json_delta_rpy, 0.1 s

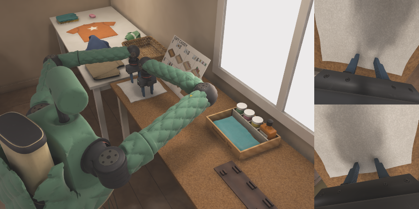R 731 175 16, 0 1 -100, 92 -38 0, 45. L 803 347 16, 0 0 -100, -92 39 0, 43. Base. Camera -388 -909 1057, 60 54 -59, 65 -76 -4

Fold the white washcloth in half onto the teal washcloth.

{}
